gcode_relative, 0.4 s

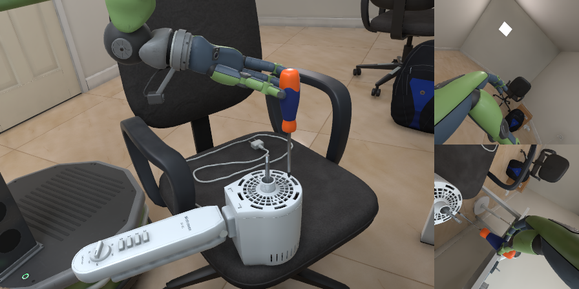R 45 -789 778, -18 -97 -16, 96 -14 -24, 21, tips 27 49 145, 24 87 145, 6 82 147. L 533 -87 1014, 38 -88 -27, -92 -36 -12, 118, tips 15 27 141, 23 -110 144, 6 -110 144. Camera -432 -980 987, 72 47 -52, 50 -86 -10

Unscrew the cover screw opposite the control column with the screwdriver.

T1 G91 G1 X10.6 Y6.9 Z0.6 A-0.2 B-0.1 C-31.2 S5.6
T2 G91 G1 X0.3 Y-0.1 Z-0.2
